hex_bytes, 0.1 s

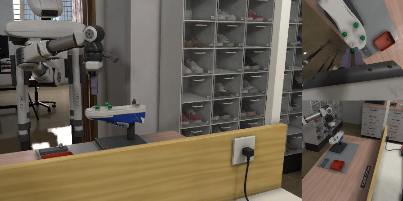R -220 244 1313, -1 100 0, -1 0 -100, 14. Camera 479, 0 21 98, 100 -1 0

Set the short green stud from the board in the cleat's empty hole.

80380180A7FC8025A2FFF
